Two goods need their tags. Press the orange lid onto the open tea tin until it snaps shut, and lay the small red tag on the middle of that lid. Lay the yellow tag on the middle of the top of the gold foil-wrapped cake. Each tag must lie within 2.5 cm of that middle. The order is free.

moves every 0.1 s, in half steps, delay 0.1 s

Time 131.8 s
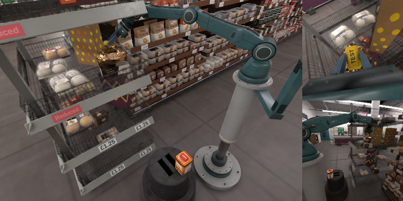C540 R428582484422561484480500598039

R499518498
R500516500
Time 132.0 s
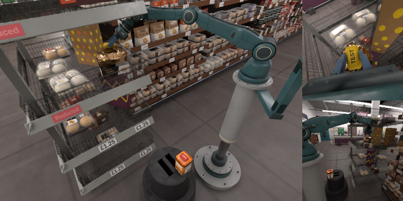C540 R428584484422561484480500598039

R500510500
hold
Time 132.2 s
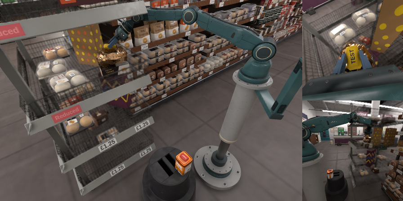C540 R428585484422561484480500598039

hold
R500504500500498500522
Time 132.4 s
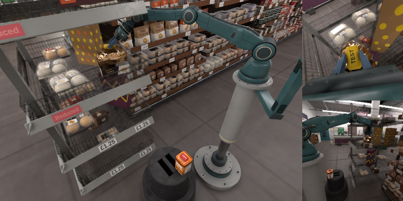C540 R428585484422561484480500598039

hold
hold
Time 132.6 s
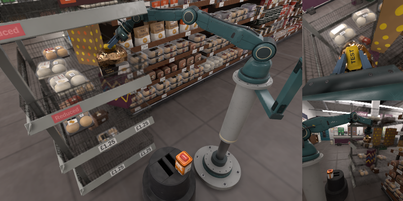C540 R428585484422560484480500598039

hold
hold
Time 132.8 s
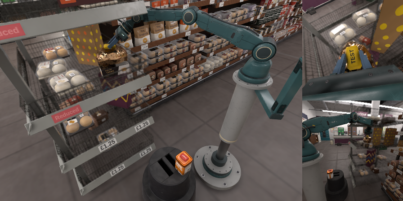C540 R428585484422560484480500598039

hold
R502498500
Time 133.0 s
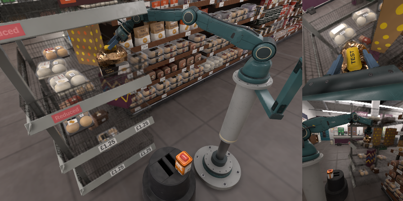C540 R428586484422561484480500598061

R512486501500502500500
R525474500
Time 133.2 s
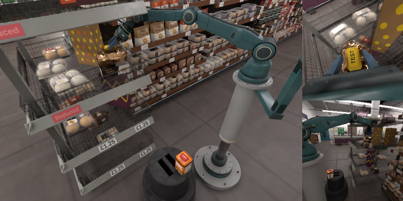C540 R428586484422561484480500598061

R539470491
R550476480
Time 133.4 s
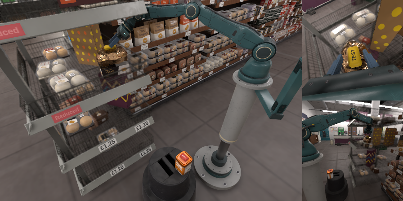C540 R432583484422561484480500598061

R558484467
R563492456
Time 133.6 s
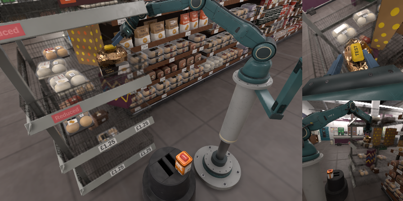C540 R437580481422560484481500598061

R569498447
R577500441
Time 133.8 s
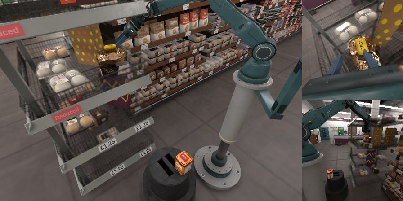C540 R444579476422560485481500598061

R581502440
R583504440
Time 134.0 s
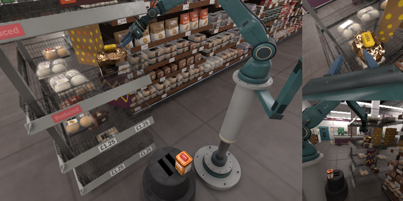C540 R453579470422560485481500598061

R570504452
R550502467
